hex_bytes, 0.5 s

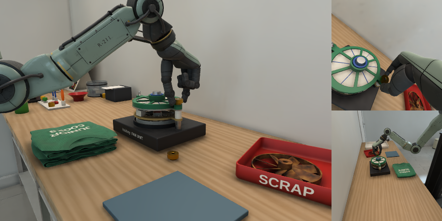R 35 132 680, 0 100 0, 76 0 64, 16, tips 18 31 149, 21 79 150, 8 54 83, -13 50 75. Base. Camera 269, 0 24 97, 100 2 0

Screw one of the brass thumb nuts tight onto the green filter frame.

800800800800800800F176FB8778028F1786804800800800800800800800800800
